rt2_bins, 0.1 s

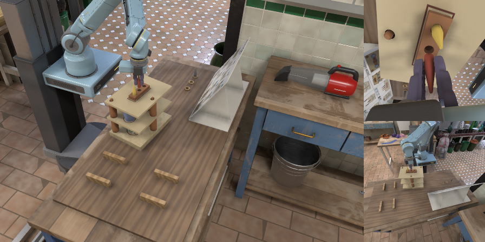R 515 -217 268, 1 -1 -100, -95 -30 -1, 13. Base. Camera 1020 -1167 1049, -23 70 -68, 93 35 4

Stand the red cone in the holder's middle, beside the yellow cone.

0 128 128 124 128 127 128 222 128 128 128
